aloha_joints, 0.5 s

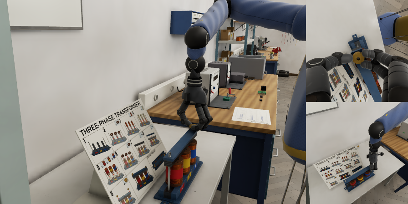R joints 105 25 -112 131 -70 0 27, 534 -51 160, -1 0 -100, -97 26 1, 18, tips 0 -21 157, 15 21 159, -15 19 158. Torso joints 794. Base. Camera 64 910 551, 55 -79 -26, -82 -57 1
[1.826, 0.445, -1.955, 2.279, -1.219, 0.005, 0.479, 0.12, 0.000, -0.021, 0.157, 0.015, 0.021, 0.159, -0.015, 0.019, 0.158, 0.794, 0.000, 0.000, 0.000]

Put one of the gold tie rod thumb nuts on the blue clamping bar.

[1.799, 0.456, -1.927, 2.281, -1.250, -0.003, 1.448, 0.02, 0.000, -0.013, 0.153, 0.015, 0.012, 0.155, -0.015, 0.012, 0.155, 0.795, 0.000, 0.000, 0.000]
